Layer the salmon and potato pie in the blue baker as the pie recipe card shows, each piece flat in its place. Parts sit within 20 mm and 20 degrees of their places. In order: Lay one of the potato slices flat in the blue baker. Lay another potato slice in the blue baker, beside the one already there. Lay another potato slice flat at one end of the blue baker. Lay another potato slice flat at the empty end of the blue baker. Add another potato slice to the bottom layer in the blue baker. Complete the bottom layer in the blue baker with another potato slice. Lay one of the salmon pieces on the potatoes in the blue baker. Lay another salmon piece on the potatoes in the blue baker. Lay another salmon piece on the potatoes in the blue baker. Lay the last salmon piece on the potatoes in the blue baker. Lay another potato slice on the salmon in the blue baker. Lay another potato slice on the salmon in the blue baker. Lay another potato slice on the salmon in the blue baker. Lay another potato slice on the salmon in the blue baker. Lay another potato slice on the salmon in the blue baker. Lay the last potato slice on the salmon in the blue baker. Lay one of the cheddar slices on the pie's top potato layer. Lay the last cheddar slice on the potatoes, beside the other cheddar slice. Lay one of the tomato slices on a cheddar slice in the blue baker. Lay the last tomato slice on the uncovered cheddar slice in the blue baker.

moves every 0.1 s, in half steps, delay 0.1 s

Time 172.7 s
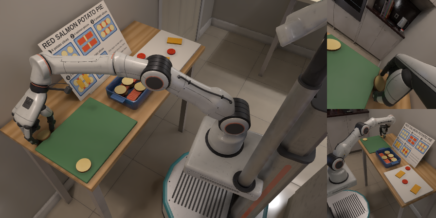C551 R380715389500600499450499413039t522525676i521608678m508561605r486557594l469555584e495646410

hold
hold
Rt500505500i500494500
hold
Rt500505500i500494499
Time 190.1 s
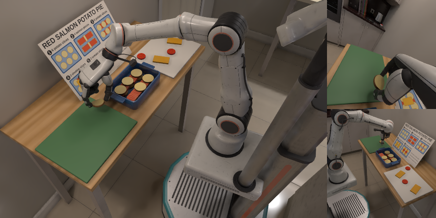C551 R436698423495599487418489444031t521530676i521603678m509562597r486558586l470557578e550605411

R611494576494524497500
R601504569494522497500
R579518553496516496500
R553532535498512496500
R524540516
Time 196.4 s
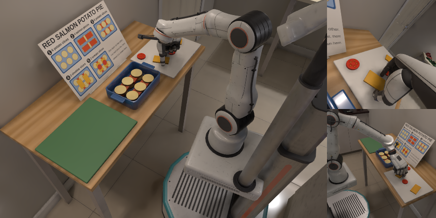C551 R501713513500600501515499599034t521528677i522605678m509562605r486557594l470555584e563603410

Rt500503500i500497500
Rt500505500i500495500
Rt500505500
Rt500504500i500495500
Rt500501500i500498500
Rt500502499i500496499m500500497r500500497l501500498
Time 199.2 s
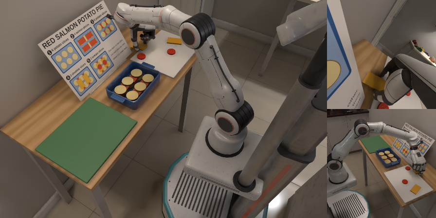C551 R468713540501600501550498587033t521528677i521605678m509561604r486557593l470555584e529623440

R498498500r500500501
R488500505
R481502510
R485502507
hold
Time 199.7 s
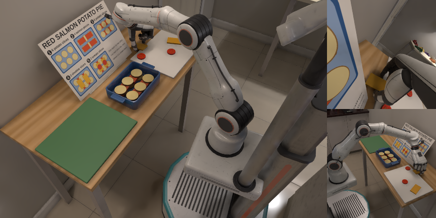C551 R465714541501600501550498587035t521528677i522605678m508562605r486557594l469555584e527625441

hold
hold
hold
R500502498500504500500
R498506498500506500500
R498508498
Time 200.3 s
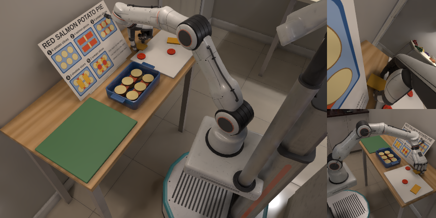C551 R465714542501600501551498586035t521528677i522605678m508562605r486557594l469555584e526626442

R500506500
R502506498
R502506498
R502506498
R502498500
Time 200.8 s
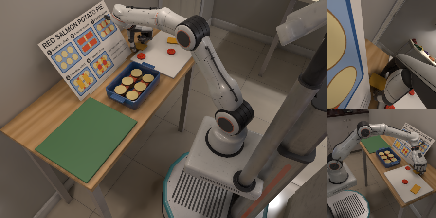C551 R465716542501600501552498585034t521528677i522605678m508562605r486557594l469555584e525627443

Rt501500500
hold
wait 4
Rt500503500i500497500
Rt500509500i500492500
Rt500502500i500499500
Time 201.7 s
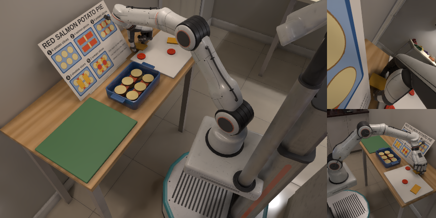C551 R465716542501600501552498585034t521528677i522605678m508562605r486557594l469555584e525627443

Rt500504499i500497499m500500498r500500497l501500498
R502496498t500504499i500496499m500500496r500500496l501501497
R500490498m501500495r500500496l501501496
R502478498m500500496r499501497l500501497
R504460498r499501497
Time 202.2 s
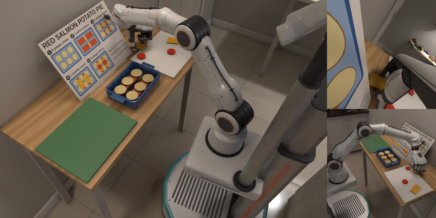C551 R465715542501600501552498585027t521533676i522601678m509562601r486557590l470556581e525627442

R508446495m500500498l500500499
R515446491
R519458488
R513474493
hold
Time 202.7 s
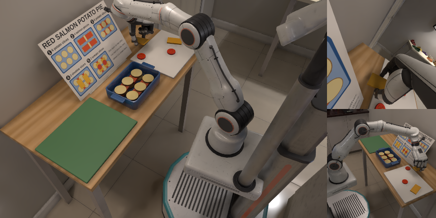C551 R467704540501600501552498585027t521533676i522601678m509562598r486558588l469557579e529623439

hold
R501490486
R499480468502500502500
R496478438502498504500
R494484408502498504500
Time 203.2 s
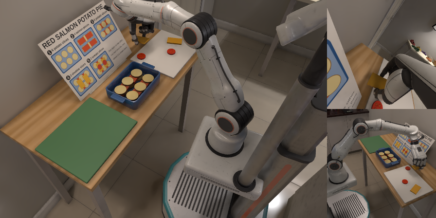C551 R467701537501600502552498585026t521533676i521601678m509562598r486558588l469557579e531620437

R492488384502498504500
R491490376500498504500
R491492374500498504500
R493492372500498504500
R493492372498498504500
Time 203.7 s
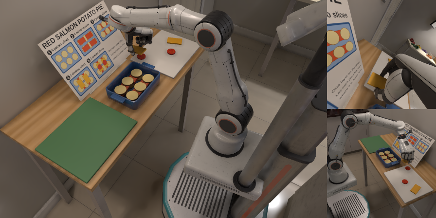C551 R465698508496600505550498586026t521533676i521601678m509562598r486558588l469557579e540610420

R491492372499498506500
R491492374498498504500
R491494376498498504500
R491500380498498504500
R494506388498498504500
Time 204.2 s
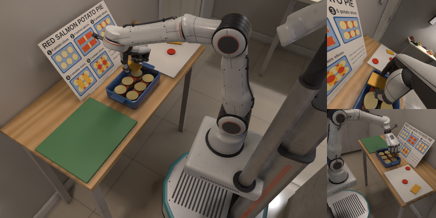C551 R462697474491599507549498587026t521533676i521601678m509562598r486558588l469557579e551604407

R494518414498498502500
R496532438498498502500
R499540468
R501536488
R500522500t500501500i500499500m500500502r500500501l501500501
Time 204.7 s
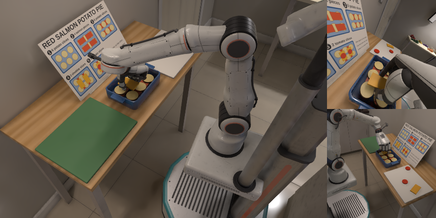C551 R461703453488599508548498588026t521533676i521601678m509562598r486558588l469557579e553604403

R500506502t500497500i500502500m500500503r500500503l500500502
Rt500495500i500504500m500499505r500498504l501498504
Rt500495500i500504500m500499505r500499504
Rm500500503r500500503l500500502
Rm500501502l500501502
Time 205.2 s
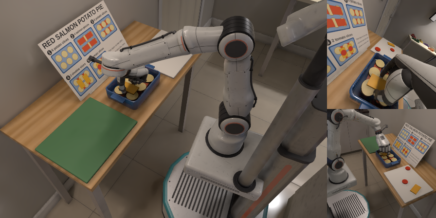C551 R461706453488599507547499588032t521529676i521604678m509561603r486556592l470555583e552604403

hold
Rr500500501l501500501
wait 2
R502480500
R504456504
R512436519500498500500
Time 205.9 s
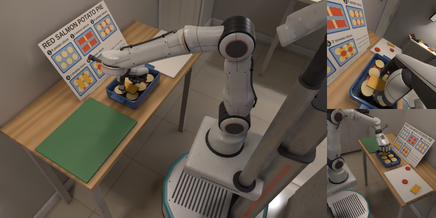C551 R461703453488599507547500588034t521528676i521605678m509562605r486557594l470556585e552604403

R524434542498496498500
R543452572498492498500
R557478597498490496500
R564502609500488496500
R564516609502488496500
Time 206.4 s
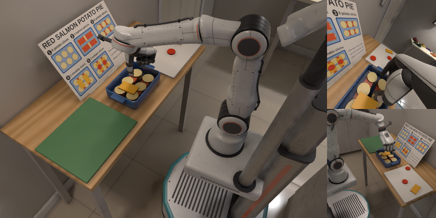C551 R471691470489599504541501591034t521528676i521605678m509562605r486557594l470556585e562602403

R564520607502490496500
R564522607502490496500
R564522609502488496500
R566522609502488496500
R564520607504490496500
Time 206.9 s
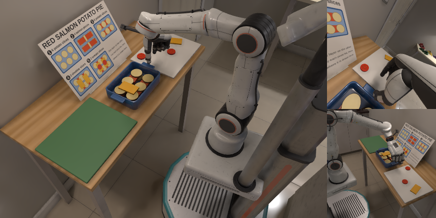C551 R487697500493600501530501595034t521528676i521605678m509562605r486557594l470556585e565602405

R562520605504490496500
R564522607504490496500
R564522607504490498500
R562522605504490498500
R562520605504490496500
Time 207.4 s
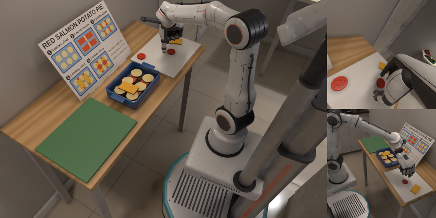C551 R504703529496600500520501598034t521528676i521605678m509562605r486557594l470556585e561603415

R561520603504490496500
R557518597504490496500
R545514574506492497500
R531510549506496497500
R514504523504498500500
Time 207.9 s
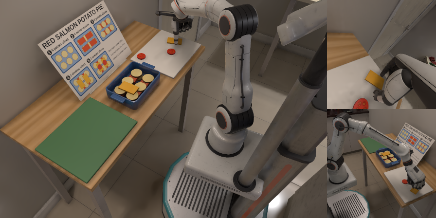C551 R518707553500600500511500599034t521528676i521605678m509562605r486557594l470556585e559608430

hold
hold
hold
hold
hold
